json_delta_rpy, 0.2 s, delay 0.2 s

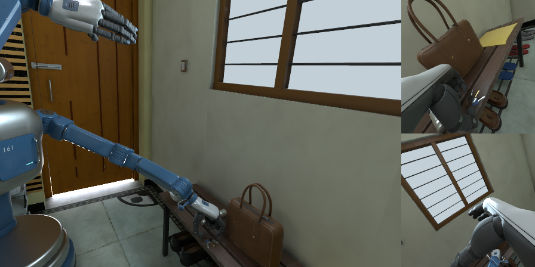R 664 3 905, 14 90 -40, 98 -8 16, 136, tips 21 -16 175, 30 148 177, 6 149 178, -18 150 173, -40 147 146. L 1070 122 27, 12 -7 -99, -98 -17 -10, 33, tips 22 -29 161, 22 -105 162, 9 -62 105, -14 -57 94, -30 -56 85. Camera 1137 -772 780, -15 95 -26, 98 18 7

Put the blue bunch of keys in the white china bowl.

{"left": {"position": {"x": 1.3, "y": -1.2, "z": -1.0}, "rotation": {"roll": -2.2, "pitch": 0.5, "yaw": 4.9}}}
